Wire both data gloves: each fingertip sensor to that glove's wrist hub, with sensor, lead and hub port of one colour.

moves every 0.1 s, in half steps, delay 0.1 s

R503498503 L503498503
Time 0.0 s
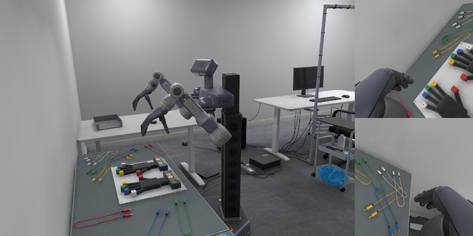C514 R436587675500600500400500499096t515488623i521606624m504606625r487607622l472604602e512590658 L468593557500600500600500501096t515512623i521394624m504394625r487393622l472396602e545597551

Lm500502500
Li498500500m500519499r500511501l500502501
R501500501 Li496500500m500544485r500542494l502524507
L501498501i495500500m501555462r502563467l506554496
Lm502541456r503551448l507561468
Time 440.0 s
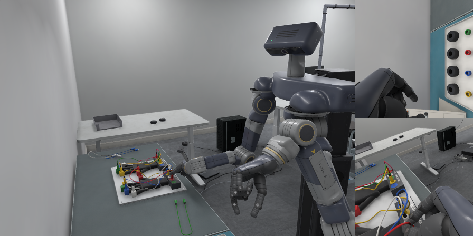C514 R486651560427563527535500594000t521539624i518550624m506545563r490543556l478542551e577632561 L537591389480577439595500469012t515472625i515433626m506456574r490460566l478461559e604617399

hold
R510538493496498493500
hold
hold
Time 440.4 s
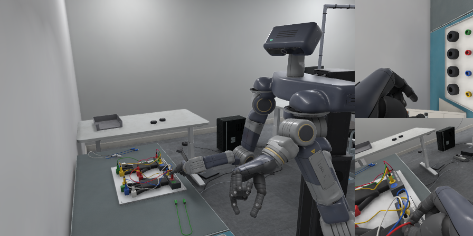C514 R486651560427563527535500594000t522539624i518548624m506545562r490543556l478542551e577632561 L536591389480577439595500469012t515472625i515433626m506456574r490460566l478461559e604617399

R504520496497498494500e498498504
R499504496499498496500
R499496496
R500492497500500500500
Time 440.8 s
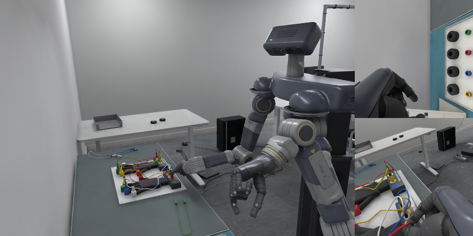C514 R485650560428564527535500594000t520540624i518549624m506545562r490543556l478542551e576631561 L536591389480577439595500469012t515472625i515433626m506456574r490460566l478461559e604617399

R501492499
hold
hold
hold
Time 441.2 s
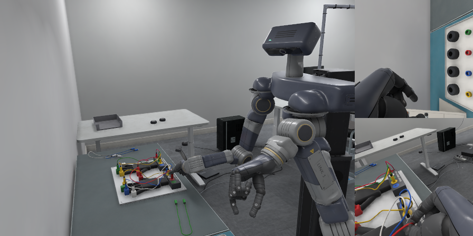C514 R485650559428564527535500594000t520541623i517549624m506545562r490543556l478542551e575631561 L536591389480577439595500469012t515472625i515433626m506456574r490460566l478461559e604617399

R503498500i505475486
R501500501t498518492i503483491m500500502r500499502l500499501
R501500501500500500500t496503498i500499498m500499507r500499503l501499503
Rt495492501i498511501m500500507r500498508l501498507
Rt495491501i498512501m500498506r500499505l501499505
R504500502m500500503
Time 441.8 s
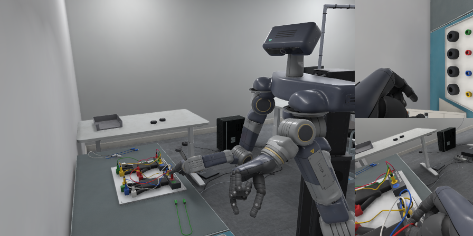C514 R484649559428564527535500594000t518540623i517552624m506544568r490542560l479540554e575631561 L536591389480577439595500469012t515472625i515433626m506456574r490460566l478461559e604617399

R507498499m500500502r500500502l500500502
R509498498m500500502
R509498498m500500502r500500502l500500502
R507498499m500500502r500500502
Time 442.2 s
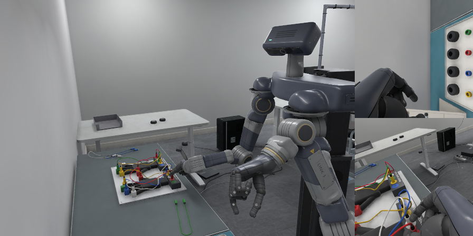C514 R485649559428564527535500594006t515532624i515562625m507544572r490541564l478540558e576631561 L536591389480577439595500469012t515472625i515433626m506456574r490460566l478461559e604617399

R504500499
R503502500r500499501l501499501
R501502501
hold
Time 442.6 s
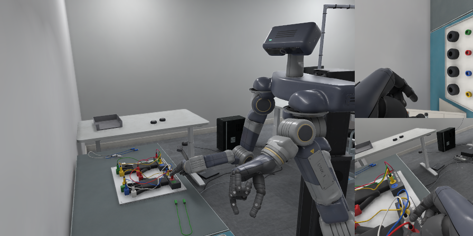C514 R486649558428564527535500594006t515532624i515562625m507544574r490541566l479539559e576631561 L536591389480577439595500469012t515472625i515433626m506456574r490460566l478461559e604617399

hold
Rt500504500i500497500
Rt500505500i500496500
R503500500i500496500
Rt500504500i500496500
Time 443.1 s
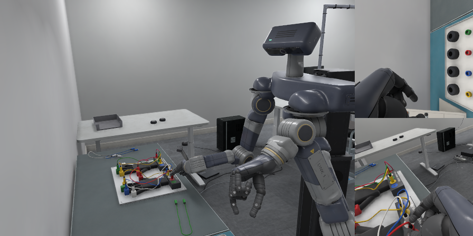C514 R486649558428564527535500594001t515535624i516559625m507544574r490540566l479539560e576631561 L536591389480577439595500469012t515472625i515433626m506456574r490460566l478461559e604617399

Rt500504500i500496500
Rt500504500i501495500
Rt501504498i501495498
Rt502514494i503486494m500500498r500500498l500500498
